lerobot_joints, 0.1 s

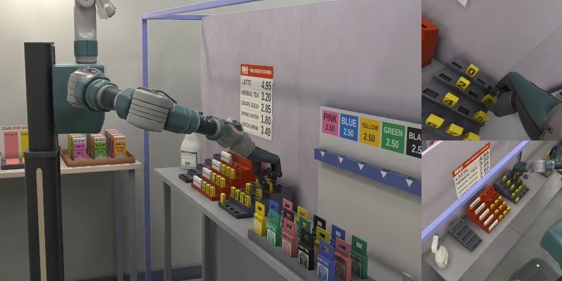R joints 81 61 -99 103 41 -38 56, 612 -210 93, 20 5 -98, 96 21 20, 1, tips 15 35 125, 16 57 126, 6 44 74, -10 40 66, -21 39 60. Torso joints 623. Base. Camera 218 -1996 519, 12 98 -16, 99 -12 0
{"j1.pos": 80.7, "j2.pos": 60.8, "j3.pos": -99.1, "j4.pos": 103.4, "j5.pos": 40.9, "j6.pos": -37.6, "j7.pos": 56.2, "grip.pos": 1, "thumb_x.pos": 14.9, "thumb_y.pos": 34.5, "thumb_z.pos": 124.5, "index_x.pos": 15.9, "index_y.pos": 57.2, "index_z.pos": 125.6, "middle_x.pos": 6.1, "middle_y.pos": 43.7, "middle_z.pos": 74.1, "ring_x.pos": -10.1, "ring_y.pos": 40.2, "ring_z.pos": 65.8, "little_x.pos": -21.5, "little_y.pos": 38.9, "little_z.pos": 59.8, "t1.pos": 622.8, "forward.pos": 0.0, "left.pos": 0.0, "turn_left.pos": 0.0}

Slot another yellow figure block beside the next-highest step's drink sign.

{"j1.pos": 80.9, "j2.pos": 60.8, "j3.pos": -99.1, "j4.pos": 103.4, "j5.pos": 41.2, "j6.pos": -37.8, "j7.pos": 55.9, "grip.pos": 0, "thumb_x.pos": 16.0, "thumb_y.pos": 42.6, "thumb_z.pos": 121.5, "index_x.pos": 17.3, "index_y.pos": 49.8, "index_z.pos": 122.6, "middle_x.pos": 6.1, "middle_y.pos": 43.7, "middle_z.pos": 71.1, "ring_x.pos": -10.1, "ring_y.pos": 40.2, "ring_z.pos": 63.3, "little_x.pos": -21.0, "little_y.pos": 38.9, "little_z.pos": 57.3, "t1.pos": 622.8, "forward.pos": 0.0, "left.pos": -0.2, "turn_left.pos": 0.0}
